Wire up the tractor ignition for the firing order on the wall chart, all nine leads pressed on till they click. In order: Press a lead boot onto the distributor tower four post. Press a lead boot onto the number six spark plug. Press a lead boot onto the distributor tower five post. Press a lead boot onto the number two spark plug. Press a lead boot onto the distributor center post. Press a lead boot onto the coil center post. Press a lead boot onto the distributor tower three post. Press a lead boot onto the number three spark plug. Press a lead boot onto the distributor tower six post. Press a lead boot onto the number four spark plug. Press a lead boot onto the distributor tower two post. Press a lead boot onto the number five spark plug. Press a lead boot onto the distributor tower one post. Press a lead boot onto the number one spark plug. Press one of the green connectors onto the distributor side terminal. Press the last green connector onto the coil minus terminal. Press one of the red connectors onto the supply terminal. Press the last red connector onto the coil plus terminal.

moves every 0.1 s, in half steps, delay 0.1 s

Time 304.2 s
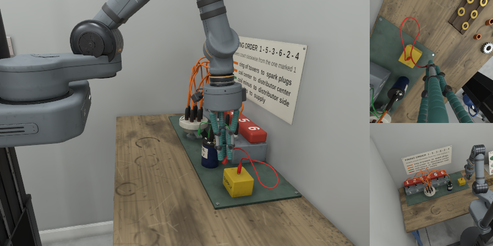C522 R532587409513599493505493400013e496461413

R513494510511484489500
R507498509511488493500
R504496514511488493500
R504494520513482490500
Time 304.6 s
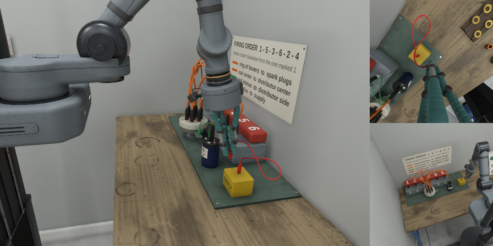C522 R535585412523597504518500402013e499457406

R506494532517474488500
R505494542521470487500
R504494548523470489500
R501498554525468491500
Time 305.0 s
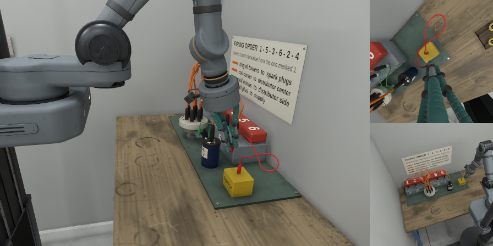C522 R536583418530594519535508407013e500457400

R495502559525468493500
R490506564527470493500
R484508566527472493500
R481512571529474492500
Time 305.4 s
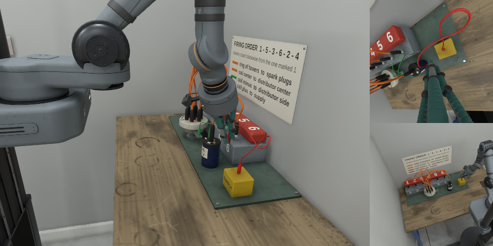C522 R535583431528586542556521420013e505461397

R477516577531474492500
R477520577530478494500
R478522569526482495500
R484526548520488498500
